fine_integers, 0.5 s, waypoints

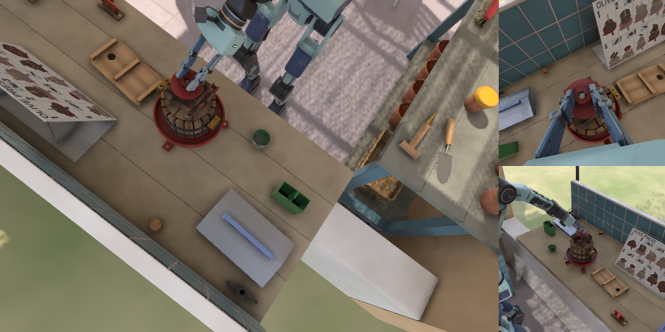R 658 46 291, 66 -10 -75, -15 -99 0, 33. Base. Camera 944 368 1019, -29 -6 -96, -67 73 16
65813,4568,29104,28752,-2129,10964,3321,0,0,0

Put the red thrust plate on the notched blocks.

65779,4588,28046,28738,-2116,10986,2191,1,0,0
